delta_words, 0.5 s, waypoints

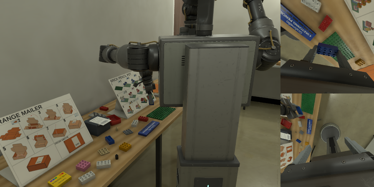R 259 148 1127, 0 100 0, 100 0 -5, 110. L 59 500 1323, 16 99 0, -2 0 100, 62. Base. Camera 633, -1 32 95, 100 3 0

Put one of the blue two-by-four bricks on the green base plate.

R right 0 L right 68 down 41 away 16 cw 22 close 10
